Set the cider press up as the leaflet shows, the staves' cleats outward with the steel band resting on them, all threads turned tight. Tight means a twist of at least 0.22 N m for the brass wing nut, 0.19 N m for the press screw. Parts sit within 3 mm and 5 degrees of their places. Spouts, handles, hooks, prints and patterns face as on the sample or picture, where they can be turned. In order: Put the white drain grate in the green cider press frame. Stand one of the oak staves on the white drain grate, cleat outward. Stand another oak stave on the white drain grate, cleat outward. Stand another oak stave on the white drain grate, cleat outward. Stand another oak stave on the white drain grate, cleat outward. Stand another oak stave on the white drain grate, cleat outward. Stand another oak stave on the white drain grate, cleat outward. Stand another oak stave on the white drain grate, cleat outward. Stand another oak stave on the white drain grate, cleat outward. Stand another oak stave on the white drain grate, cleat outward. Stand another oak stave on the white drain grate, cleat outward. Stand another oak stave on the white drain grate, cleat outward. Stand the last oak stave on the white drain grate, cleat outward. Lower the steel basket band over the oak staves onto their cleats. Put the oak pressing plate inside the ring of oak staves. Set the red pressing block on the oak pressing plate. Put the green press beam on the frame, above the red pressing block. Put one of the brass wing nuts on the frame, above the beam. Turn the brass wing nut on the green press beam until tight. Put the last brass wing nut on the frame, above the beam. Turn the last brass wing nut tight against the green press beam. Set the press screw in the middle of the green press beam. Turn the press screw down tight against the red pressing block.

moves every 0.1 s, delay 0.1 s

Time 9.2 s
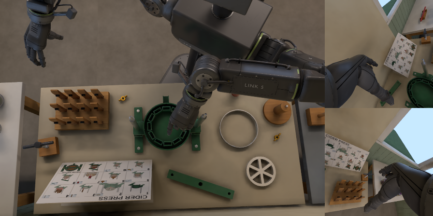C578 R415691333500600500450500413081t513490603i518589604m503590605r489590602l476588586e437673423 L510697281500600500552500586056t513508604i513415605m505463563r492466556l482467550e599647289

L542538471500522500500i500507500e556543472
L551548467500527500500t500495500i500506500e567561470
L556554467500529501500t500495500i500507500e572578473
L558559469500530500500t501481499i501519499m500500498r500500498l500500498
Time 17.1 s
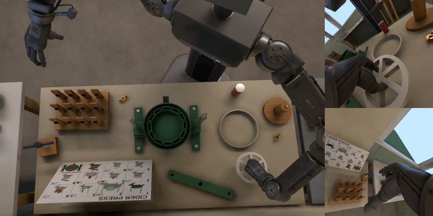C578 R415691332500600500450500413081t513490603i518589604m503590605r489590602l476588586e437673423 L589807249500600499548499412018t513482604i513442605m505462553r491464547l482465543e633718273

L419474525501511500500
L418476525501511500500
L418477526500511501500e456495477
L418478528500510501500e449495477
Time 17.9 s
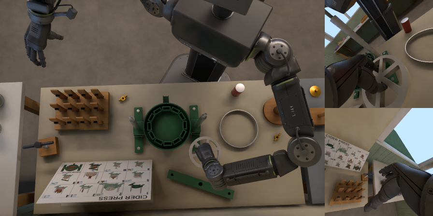C578 R415691332500600500450500413081t513490603i518589604m503590605r489590602l476588586e437673423 L536792265500600500525500403018t512482604i513442605m505462553r491464547l482465543e602716259

L425488546500511500500
L432493553500511501500e433502500
L441500558500511501500e435506505
L453508554500510501500e445507508
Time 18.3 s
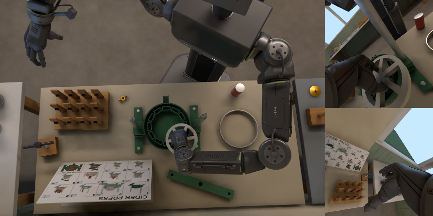C578 R415691332500600500450500413081t513490603i518589604m503590605r489590602l476588586e437673423 L513789281501600500513500401018t512482604i513442605m505462553r491464547l482465543e580716258

L464516545500509501500
L478523530t502484497
L489526516501504501500
L497520507
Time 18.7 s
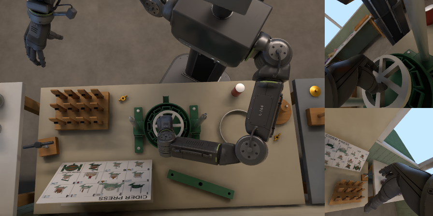C578 R415691332500600500450500413081t513490603i518589604m503590605r489590602l476588586e437673423 L503795292501600500505500400018t513483605i513443605m505462553r491464547l482465543e568721261

hold
hold
hold
hold
hold
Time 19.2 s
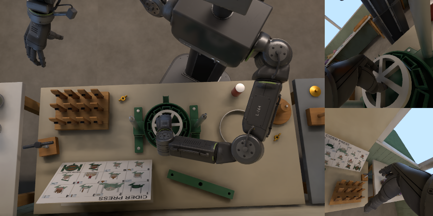C578 R415691332500600500450500413081t513490603i518589604m503590605r489590602l476588586e437673423 L503798293500600501504501400018t513483605i513443605m505462553r491464547l482465543e567723262

hold
hold
L501501500
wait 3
L501502501498500500500
L501504502497500500500
L501509502
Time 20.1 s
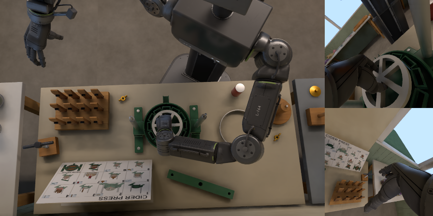C578 R415691332500600500450500413081t513490603i518589604m503590605r489590602l476588586e437673423 L503798293500600499504499400018t513483605i513443605m505462553r491464547l482465543e567723262

L502514501
L502517501
L501519501
L501518501t502483496i501515496e496507503
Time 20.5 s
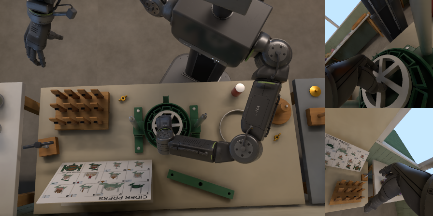C578 R415691332500600500450500413081t513490603i518589604m503590605r489590602l476588586e437673423 L503803293500600498504498400018t513483605i513443605m505462553r491464547l482465543e566726263

L501517500
hold
L501506501
hold
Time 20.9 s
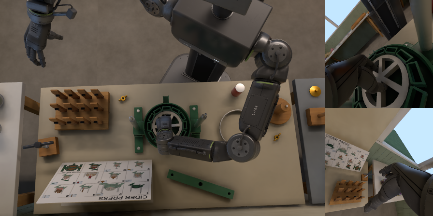C578 R415691332500600500450500413081t513490603i518589604m503590605r489590602l476588586e437673423 L503807293500600498504498400018t514482605i512442605m505462553r491464547l482465543e565728263

hold
L501501500
R503501500498501498500
R506502497495503493500e499503502
R511503494489506485500e499507505
R517502490483509475500e498512507
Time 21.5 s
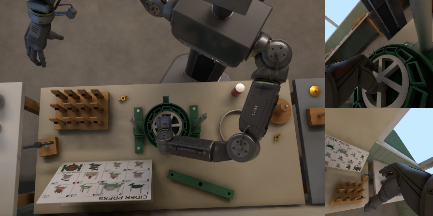C578 R416692332504600497449500414081t513490603i518589604m503590605r489590602l476588586e437674423 L503807293500600498504498400018t514482605i512442605m505462553r491464547l482465543e565728263

R523499485477513463500e496519510
R528494480472516451500e494524509
R530485477469519438500e493530510
R529474475469521425500e491535508
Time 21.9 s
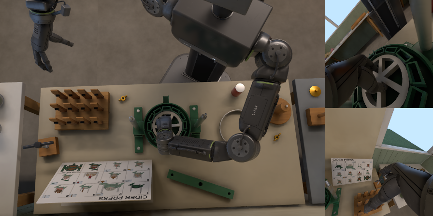C578 R424691326542585470437504423081t513490603i518589604m503590605r489590602l476588586e436681427 L503807293500600498504498400018t514482605i512442605m505462553r491464547l482465543e565728263

R524462474470521412500e488541504
R515453474474519399500e486543499
R502449475479515387500e484544492
R488453474486509377500e482542485
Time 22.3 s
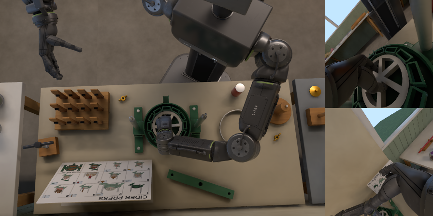C578 R433676316579503438444545430081t513490603i518589604m503590605r489590602l476588586e431694427 L503807293500600498504498400018t514482605i512442605m505462553r491464547l482465543e565728263

R476465470494501370500e481540476
R471484462502493365500e480536468 Lt500483496i503516496
R474508452510486364500e480529461 Le499498500
R487531442518481365500e481520456 Le499499500
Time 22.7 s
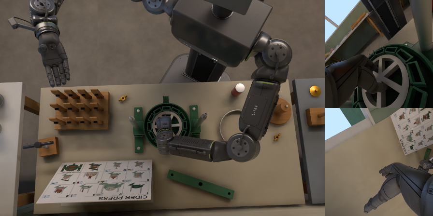C578 R423662306510423438535561429081t513490603i518589604m503590605r489590602l476588586e425706418 L503807293500600498504498400018t513482605i512442605m505462553r491464547l482465543e565727263

R506550435525479369500e482510451
R523566434532483374500e484502449
R530579443539493383500e489489453 Le500500500
R529584461544505397500e492481460 Le500501500
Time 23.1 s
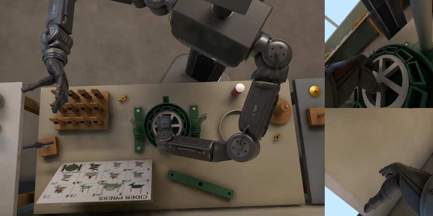C578 R421679284446489416583475450081t513490603i518589604m503590605r489590602l476588586e420709402 L503807293500600498504498400018t513482605i513442605m505462553r491464547l482465543e565727263

R522580483546516414500e496475470
R517571502546523430500e498476475
R514561516544527444500e500475479
R514550524541527456500e501476483
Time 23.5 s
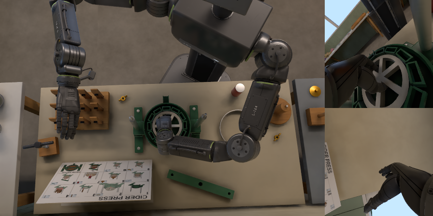C578 R428707279467575442531450419081t513490603i518589604m503590605r489590602l476588586e419702393 L503807293500600498504498400018t513482605i513442605m505462553r491464547l482465543e565728263

R514539528536526465500e502477486
R513529529531523474500e502481489
R511521527526519480500e502485491
R509514522520515486500e502487492
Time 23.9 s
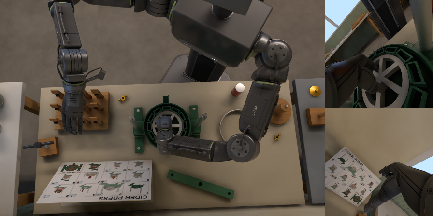C578 R433721289491598484491483402081t513490603i518589604m503590605r489590602l476588586e420695390 L503807293500600498504498400018t513482605i513442605m505462553r491464547l482465543e565728263

R506509515513510492500
R504504508507505496500
hold
hold
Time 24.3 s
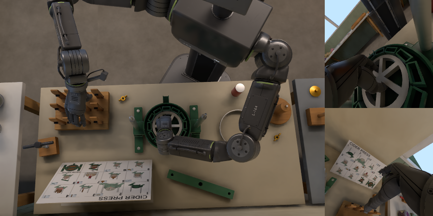C578 R435724294500600499479499402081t513490603i518589604m503590605r489590602l476588586e420693389 L503807293500600498504498400018t513482605i513442605m505462553r491464547l482465543e565728263

hold
Lt502483496
hold
R502501501
hold
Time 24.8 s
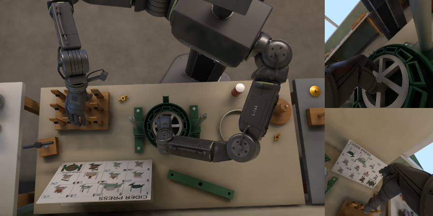C578 R435724294500600500479500402081t513490603i518589604m503590605r489590602l476588586e420693389 L503807293500600498504498400018t513482605i513442605m505462553r491464547l482465543e565728263

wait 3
Ri501500500r500495501l500499500
Rm501500500r500472499l501485506
Ri502500500r501448478l504459500
Rm502500500r502452460l506447479
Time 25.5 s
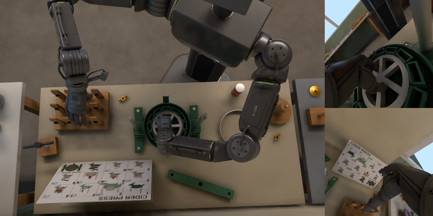C578 R435724294500600500479500402081t513490603i519589604m504590605r490573603l477580589e420693389 L503807293500600498504498400018t513482605i513442605m505462553r491464547l482465543e565728263

Rr501472456l504461462
Rl502485466
Rl500499483
Rr500501497
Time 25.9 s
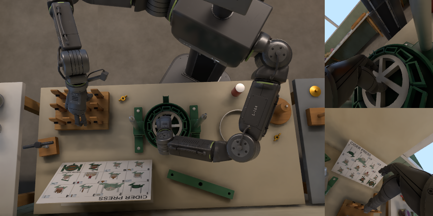C578 R435724294500600500479500402081t513489603i520589604m505590605r491534557l482533555e420693389 L503807293500600498504498400018t513482605i513442605m505462553r491464547l482465543e565728263

R500505502500499501500t500505501i500492501m500495500r500500499l500500496 Lt502490498i501509498
R498516503501498502500t500510501i500487501m500489500 Lt500499500i500501500
R495531504501496503500t500511501i500486501m500488500 Lt500501500i500499500
R491547505501493505500t500513500i500489500m500488500 Lt499501500i500499500
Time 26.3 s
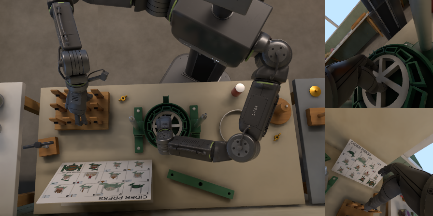C578 R435726295499600500481500402072t513496604i520579605m505582605r491534556l482533550e420695390 L503807293500600498504498400019t513484605i513441606m505462553r491464547l482465543e565728263

R487560506501491506500t500512500i500489500m500488500l501500500 L500496500t500502500i500498500
R485569506501489508500t500512500i500489500m500488500 L500484500t500502500i500497500
R485574507501488508500t500513500i500489500m500488500e499520506 L502470500500497500500t500508500i500490500m500501503r500500501l500500501
R486576508500487509500t500510500i500495500m500493500 L504458498500491500500t500509499i500488499m500501506r500502505l501502505
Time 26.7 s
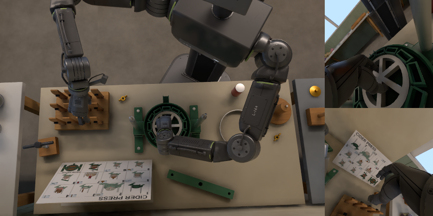C578 R430745296492600501491500400044t513510605i520565606m505568605r491533556l482533550e419702392 L503804293500600498504498400023t513486605i513438606m505462553r491464547l482465543e566725262

R488576509500487509500t500503500i500496500m500495500 L512450492501481500500t500506499i500492499m500501507r500501504l500501503e532465486
R491574510500488509500t500503500m500496500 L525444482502470500500t500501500i500498500m500501506l501502505e556460485
R494566509500490508500t500506499i500495499m500496499r500500499 L539442471503461501500m500500504r500502503e577458488
R498554506500493505500t500501500i500499500m500498500e499511497 L550443463503456501500l501501503e594460496
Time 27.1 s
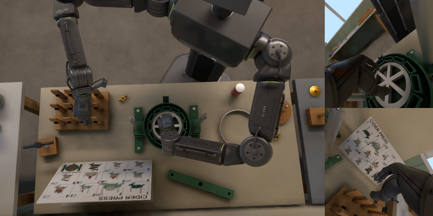C578 R425770298483598499505500400031t513517605i520560606m505561605r491533556l482533550e419708392 L508788289500600499526499404033t513492604i513429605m505464560r491465551l482467547e582713258

R500538504500495503500t500501500e500513496 L557447458503454502500t500499500r500501503e602466508
R501522502 L560449456503453502500m500500501l500500501e601472520
R501510501 L561452455503454502500e598479531
L562453454503454502500r500499501l500500501
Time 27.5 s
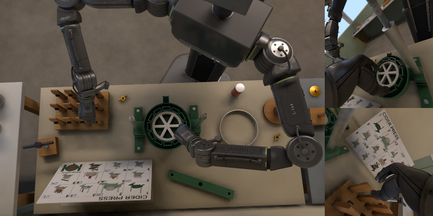C578 R425782299479598498510501401028t513519604i520559606m505559605r491533555l482533550e419711391 L526770276498600501570502429032t513491605i513430606m505464562r491467554l482468549e615703263

L562455453502454502500
L563456452502454502500
L563456452501454502500r500500501
L563455453501454502500
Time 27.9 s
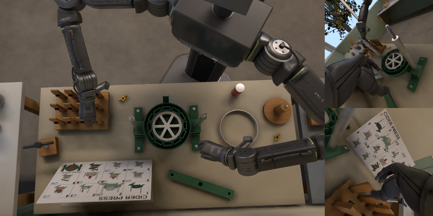C578 R425782299479598498510500401028t513519604i520559606m505559605r491533555l482533550e419711391 L545755261494600501596506473032t513491604i513430606m505464562r491466555l482468550e640703279

L563454453501454502500
L563453454500454502500
L561453455500455501500
L557453458499458501500
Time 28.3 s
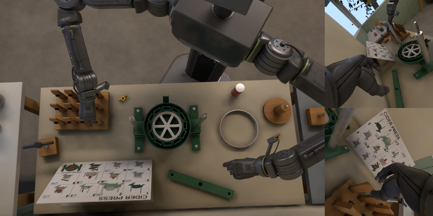C578 R425782299479598498510500401028t513519604i520559606m505559605r491533555l482533550e419711391 L565740246491600498597509523032t513491604i513430606m505464562r491466556l482468550e652709294

L550458463499463501500
L539467471499471501500e503506508
L527477480499479500500
hold
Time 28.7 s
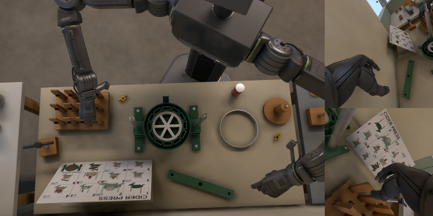C578 R425782299479598498510501401028t513519604i520559606m505559605r491533555l482533550e419711391 L580727234491599494581511558032t513491604i513430606m505464562r491466556l482468550e654711298

L507494495
L503499499500498500500
hold
hold
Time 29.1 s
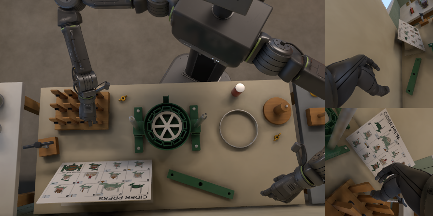C578 R425782299479598498510501401028t513519604i520559606m505559605r491533555l482533550e419711391 L583724232492599493576510564032t513491604i513430606m505464562r491466556l482468550e654711297

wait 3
R499501501 L500500502
hold
hold
L500501501
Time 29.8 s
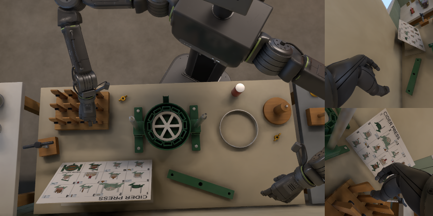C578 R425782299479598498510501401028t513519604i520559606m505559605r491533555l482533550e419711391 L583724233492599494576510564032t513491604i513430606m505464562r491466556l482468550e654711298

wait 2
R500509500
R500517500
R500524500
R500527501
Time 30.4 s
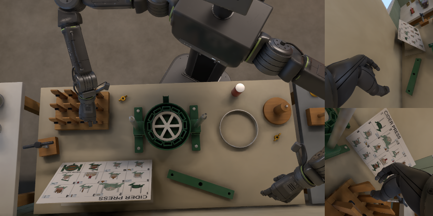C578 R424785299479598498510501401028t513519604i520559606m505559605r491533555l482533550e419713390 L583724233492599494576511564032t513491604i513430606m505464562r491466556l482468550e654711298

R500526501
R500523501
R500516501
hold
